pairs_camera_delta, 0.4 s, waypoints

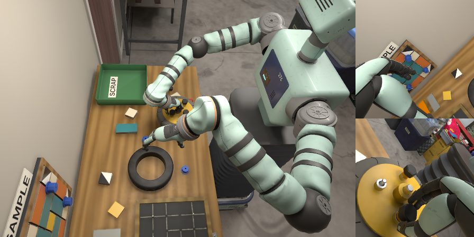R -24 -31 1097, -9 55 83, 92 -28 29, 32, tips 13 17 104, 20 62 106, 5 61 105. L -38 77 656, -8 56 83, 99 -1 11, 81, tips 13 10 103, 20 -89 104, 5 -89 105. Base. Camera 1898, 9 -56 -83

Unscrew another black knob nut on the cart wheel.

R: position x=-1 y=-1 z=+1 rotation rx=-4.5 ry=+28.0 rz=+41.1 grip=+1 thumb thumb_x=+0 thumb_y=+0 thumb_z=+0 index index_x=+0 index_y=+0 index_z=+0 middle middle_x=+0 middle_y=+0 middle_z=+0 | L: position x=+0 y=-1 z=+0 rotation rx=-0.1 ry=+0.0 rz=+0.0 | base forward=+0 left=+0 turn_left=+0.0
